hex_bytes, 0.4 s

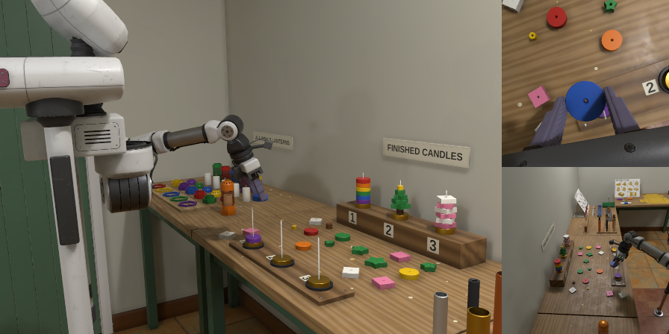R 15 319 1392, 35 93 13, 34 0 -94, 47. Base. Camera 483, -1 17 99, 100 3 0

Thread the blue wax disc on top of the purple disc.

7AB83B7DE800800800A12800800800
